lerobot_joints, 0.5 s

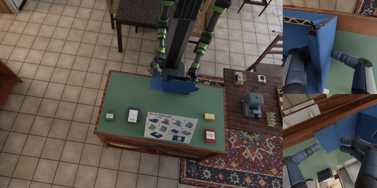R joints -2 -12 96 -28 -76 -61, 442 -235 59, 38 20 -90, 21 93 29, 44, tips 0 -31 130, 12 30 131, -12 30 131. L joints -16 9 65 -29 -75 -65, 516 121 9, 15 -23 -96, 6 97 -22, 2, tips 0 8 124, 12 -11 128, -12 -11 129. Torso joints 789. Base. Camera 1498 -375 1797, -43 1 -90, -9 99 5
{"right_j1.pos": -1.6, "right_j2.pos": -12.4, "right_j3.pos": 95.8, "right_j4.pos": -27.9, "right_j5.pos": -75.8, "right_j6.pos": -61.2, "right_grip.pos": 35, "right_thumb_x.pos": 0.0, "right_thumb_y.pos": -30.9, "right_thumb_z.pos": 129.7, "right_index_x.pos": 11.5, "right_index_y.pos": 30.1, "right_index_z.pos": 130.8, "right_middle_x.pos": -11.5, "right_middle_y.pos": 29.9, "right_middle_z.pos": 130.9, "left_j1.pos": -16.3, "left_j2.pos": 9.1, "left_j3.pos": 65.3, "left_j4.pos": -29.3, "left_j5.pos": -75.2, "left_j6.pos": -64.9, "left_grip.pos": 2, "left_thumb_x.pos": 0.0, "left_thumb_y.pos": 8.3, "left_thumb_z.pos": 123.8, "left_index_x.pos": 11.5, "left_index_y.pos": -10.8, "left_index_z.pos": 128.5, "left_middle_x.pos": -11.5, "left_middle_y.pos": -11.3, "left_middle_z.pos": 128.8, "t1.pos": 789.2, "forward.pos": 0.0, "left.pos": 0.0, "turn_left.pos": 0.0}

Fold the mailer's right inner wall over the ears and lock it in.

{"right_j1.pos": 0.9, "right_j2.pos": -3.1, "right_j3.pos": 80.2, "right_j4.pos": -30.8, "right_j5.pos": -65.7, "right_j6.pos": -73.9, "right_grip.pos": 35, "right_thumb_x.pos": 0.0, "right_thumb_y.pos": -30.8, "right_thumb_z.pos": 129.9, "right_index_x.pos": 11.5, "right_index_y.pos": 30.2, "right_index_z.pos": 130.7, "right_middle_x.pos": -11.5, "right_middle_y.pos": 30.0, "right_middle_z.pos": 130.9, "left_j1.pos": -16.4, "left_j2.pos": 9.7, "left_j3.pos": 62.8, "left_j4.pos": -29.4, "left_j5.pos": -74.1, "left_j6.pos": -64.0, "left_grip.pos": 0, "left_thumb_x.pos": 0.0, "left_thumb_y.pos": -5.2, "left_thumb_z.pos": 116.4, "left_index_x.pos": 11.5, "left_index_y.pos": 3.1, "left_index_z.pos": 122.3, "left_middle_x.pos": -11.5, "left_middle_y.pos": 3.4, "left_middle_z.pos": 122.1, "t1.pos": 788.4, "forward.pos": 0.0, "left.pos": -0.1, "turn_left.pos": 0.0}
